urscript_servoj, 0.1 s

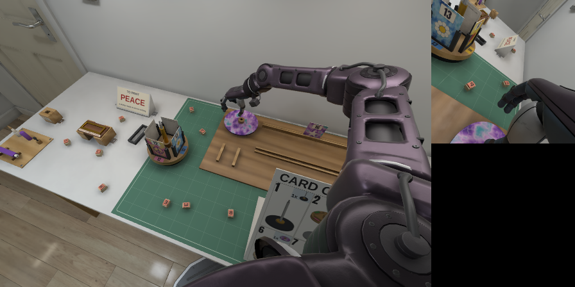R joints 82 60 -106 74 116 -34 -36, 559 -317 916, 0 2 -100, 82 57 1, 46, tips 12 10 104, 20 68 106, 5 68 106, -8 34 55, -18 33 50. Torso joints 716. Base. Head -26 54. Camera 117 -35 1428, 53 -25 -81, -44 -90 0
servoj([1.4287, 1.0486, -1.8425, 1.2970, 2.0236, -0.5875, -0.6364])
rq_move(110)
set_thumb([0.012, 0.010, 0.104])
set_index([0.020, 0.068, 0.106])
set_middle([0.005, 0.068, 0.106])
set_ring([-0.008, 0.034, 0.055])
set_little([-0.018, 0.033, 0.050])
set_torso([0.716])
set_base([0.000, 0.000, 0.0000])
set_head([-0.4507, 0.9401])

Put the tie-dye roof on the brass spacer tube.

servoj([1.3001, 1.0246, -1.7367, 1.0971, 2.1516, -0.6348, -0.8470])
set_thumb([0.013, 0.009, 0.104])
set_middle([0.005, 0.069, 0.105])
set_ring([-0.008, 0.033, 0.054])
set_little([-0.017, 0.033, 0.050])
set_base([0.000, 0.000, -0.0001])
set_head([-0.4487, 0.9395])
